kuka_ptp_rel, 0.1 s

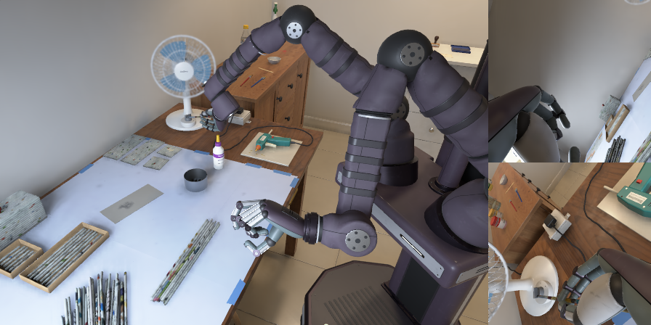R joints 12 38 -37 92 104 -34 56, 476 -717 127, 49 -82 -30, -72 -19 -67, 0, tips 14 36 139, 21 46 141, 4 45 140, -13 43 136, -27 44 120. L joints -60 62 -44 136 -4 -86 -3, 599 1 181, 79 -21 -57, -35 61 -71, 16, tips 15 -19 122, 16 -64 122, 7 -35 79, -9 -32 70, -22 -32 62. Torso joints 495. Camera 789 505 739, -31 -77 -56, -93 36 1

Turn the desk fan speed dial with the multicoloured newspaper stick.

L: GRIP(16.3)
